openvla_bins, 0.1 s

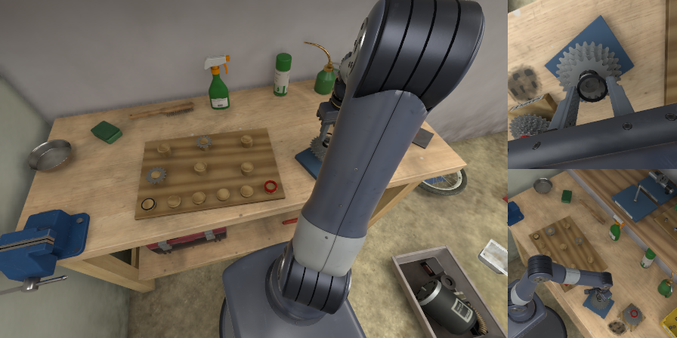R 239 -106 725, -1 57 82, -98 16 -12, 39. Camera 668, 0 -57 -82

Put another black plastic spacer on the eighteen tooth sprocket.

128 128 129 129 129 128 78
